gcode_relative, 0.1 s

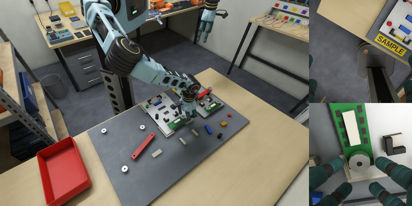R 488 -215 64, 5 6 -100, -75 66 0, 37, tips 18 -27 131, 19 25 131, -19 19 131, -19 -19 131. L 436 183 315, 0 0 -100, 0 -100 0, 112, tips 19 66 131, 19 -66 131, -19 -66 131, -19 66 131. Base. Camera 550 -733 716, -29 60 -75, 91 42 -1

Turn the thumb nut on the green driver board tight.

T1 G91 G1 X-0.4 Y0.1 Z0.1 A0.0 B0.0 C2.0 S31.7
T1 M100 (thumb) 0.0 1.8 0.0
